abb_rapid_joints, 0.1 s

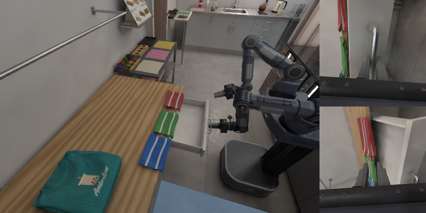R joints 11 65 12 128 -6 -75 -119, 502 -89 909, 90 24 -37, -38 0 -93, 18. L joints -3 98 -4 103 8 -93 77, 499 95 746, 95 0 -31, -31 0 -95, 12. Torso joints 585. Base. Camera 669 901 1650, 21 -69 -69, -96 -29 0
T_ROB_R: MoveAbsJ [10.6,64.7,11.7,128.1,-6.5,-75.3,-118.9], vmax, fine, tool0;
T_ROB_R: g_MoveTo 17.6;
T_ROB_L: MoveAbsJ [-3.2,97.9,-4.3,102.9,8.4,-93.4,76.8], vmax, fine, tool0;
T_ROB_L: g_MoveTo 11.8;
Set_torso [584.8];
Set_base [0.0,0.0,0.0];

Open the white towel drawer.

T_ROB_L: MoveAbsJ [-3.3,98.1,-4.3,103.5,8.6,-93.9,76.6], vmax, fine, tool0;
T_ROB_L: g_MoveTo 7.9;
Set_base [0.0,-0.1,0.0];
